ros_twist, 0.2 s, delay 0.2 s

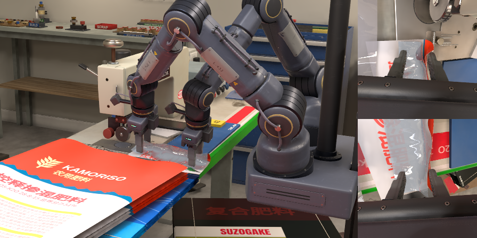R 331 97 24, 13 -31 -94, -5 -95 31, 42. L 502 97 38, 14 -31 -94, -4 -95 31, 38. Base. Camera -225 1556 586, 37 -89 -28, -92 -39 2

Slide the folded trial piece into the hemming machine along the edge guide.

right_twist: {linear: {x: 0.000, y: 0.016, z: -0.002}, angular: {x: -0.21, y: 0.01, z: -0.04}}
right_gripper: {position: 0.028}
left_twist: {linear: {x: 0.002, y: 0.023, z: 0.000}, angular: {x: -0.23, y: 0.00, z: -0.03}}
left_gripper: {position: 0.032}
cmd_vel: {linear: {x: 0.000, y: 0.000}, angular: {z: 0.00}}
